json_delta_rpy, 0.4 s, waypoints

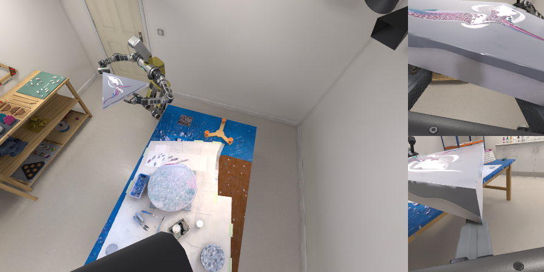R 503 -132 1119, 38 91 -15, 92 -37 8, 0. L 469 280 1116, 27 -93 -24, -96 -26 -6, 110. Base. Camera 930 1702 2489, -43 -36 -83, -72 69 7

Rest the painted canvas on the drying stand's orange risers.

{"right": {"position": {"x": -0.9, "y": -0.3, "z": 0.9}, "rotation": {"roll": 0.0, "pitch": -0.1, "yaw": 0.0}}, "left": {"position": {"x": -0.8, "y": -0.3, "z": 1.7}, "rotation": {"roll": 0.0, "pitch": -0.3, "yaw": 0.0}}, "base": {"forward": -8.6, "left": 0.1, "turn_left": -2.8}}
